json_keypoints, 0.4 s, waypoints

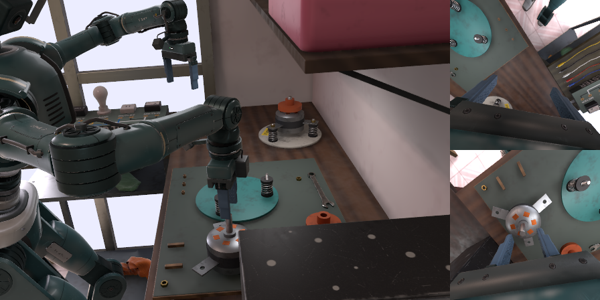R 454 -321 959, 0 -1 -100, 52 85 0, 49. L 474 204 1082, 0 0 -100, -45 89 0, 110. Base. Camera 258 -1051 1455, 23 87 -44, 96 -29 -6
{"right": {"points": [453.4, -319.8, 1078.6, 435.9, -350.0, 958.8, 471.7, -291.2, 958.5]}, "left": {"points": [473.9, 203.9, 1202.2, 444.8, 261.9, 1082.1, 503.3, 145.8, 1082.3]}, "base": [0.0, 0.0, 0.000]}

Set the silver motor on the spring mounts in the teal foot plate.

{"right": {"points": [447.0, -321.1, 1036.0, 429.5, -351.4, 916.1, 465.3, -292.5, 915.8]}, "left": {"points": [473.5, 203.9, 1202.5, 444.5, 261.9, 1082.4, 503.0, 145.8, 1082.6]}, "base": [-0.1, 0.0, 0.000]}
